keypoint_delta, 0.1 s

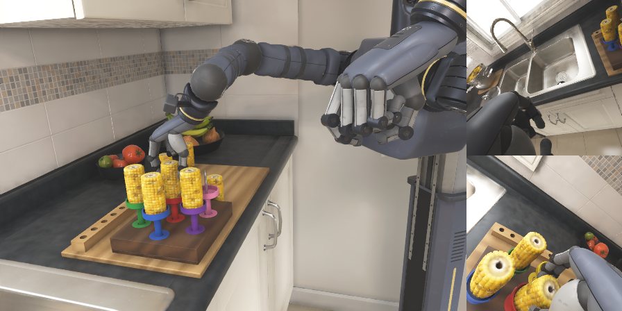R -154 276 765, -1 100 -1, -88 -1 47, 35, tips 15 21 124, 24 71 125, 6 71 124, -10 42 56, -22 42 51. L 148 130 402, 0 100 0, 100 0 9, 6, tips 17 -32 106, 18 -63 108, 7 -43 74, -10 -40 66, -22 -39 60. Base. Camera 437, -2 31 95, 100 6 0

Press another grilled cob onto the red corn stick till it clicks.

R497499499491499508517500495t502527493i498487497m500486495r500500500l500500500 L496501499496499500505500501t500500500i500500500m500500500r500500500l500500499 B500500500
